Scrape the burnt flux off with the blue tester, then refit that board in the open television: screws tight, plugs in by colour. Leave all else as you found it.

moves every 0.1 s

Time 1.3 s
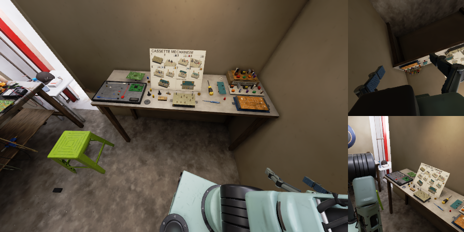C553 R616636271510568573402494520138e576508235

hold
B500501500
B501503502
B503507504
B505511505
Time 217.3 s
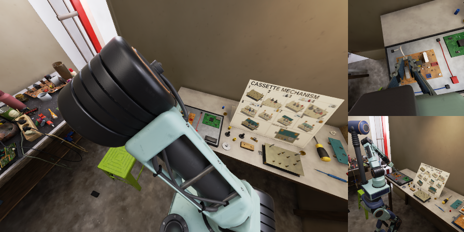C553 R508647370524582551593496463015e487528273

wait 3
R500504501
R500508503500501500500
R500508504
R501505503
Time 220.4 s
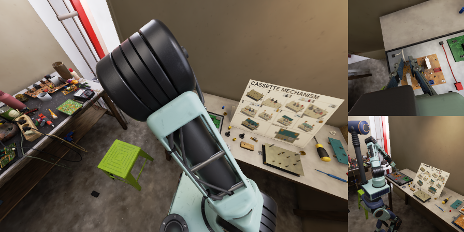C553 R511648376520585549593500462020e494526281

hold
R500500500500500500489
hold
hold
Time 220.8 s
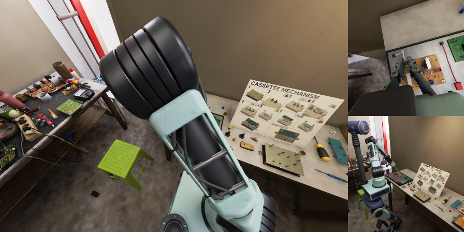C553 R511648376520585549593500462013e494526281

hold
R500502500
R501507500
R501511500
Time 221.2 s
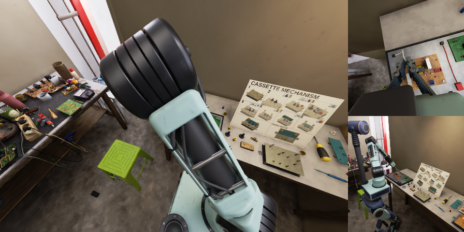C553 R511648376520585549593500462008e494527282

R500514499
R499518499
R499516498499500500500
hold
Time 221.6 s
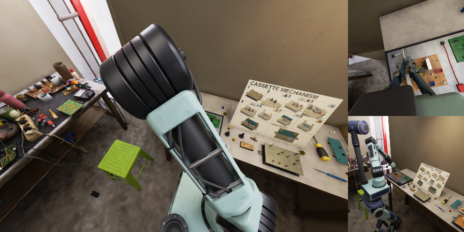C553 R511650377520584550593501462008e493528283

hold
R499510499498500500503
R499504499498500500506
R498498498
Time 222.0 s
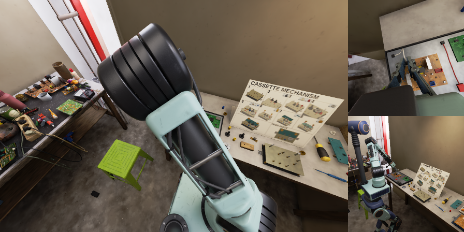C553 R511650376520584550592501462013e493527282

R498492496499500500504
R498486493
R496482491
R495479488
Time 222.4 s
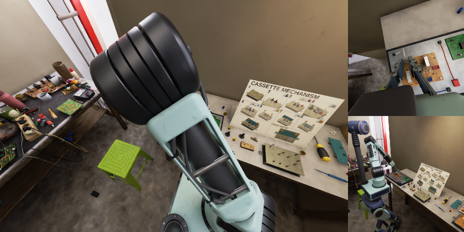C553 R510646374520585549592500462018e494524277

R494474485
R494470485
R494467487500500500503
R496470491500500500503
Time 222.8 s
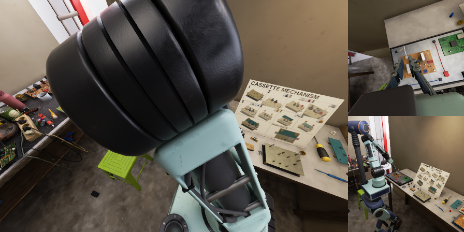C553 R507632367519585549593501462021e498517266

R497476494
R499487498
hold
hold
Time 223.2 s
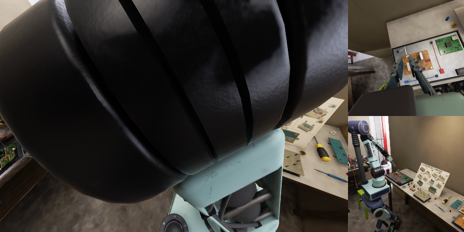C553 R507625366519585549593501462021e501514262

hold
hold
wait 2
Re509497504
Re516494507
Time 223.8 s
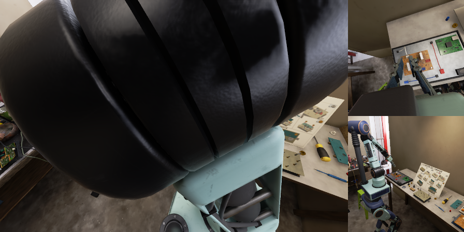C553 R507626366520585549593500462021e503513262

R500500500e517494508
Re517494508
Re517495508
Re517496508
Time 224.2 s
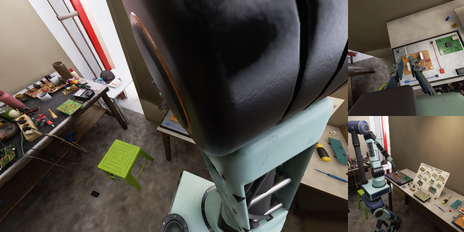C553 R507626366520585549593500462021e510511266

hold
Re507498503
hold
hold
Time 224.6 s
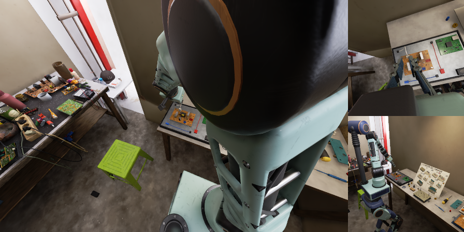C553 R507625366520585549592500462021e513510267

hold
hold
B499495500
B498488501
B497481501
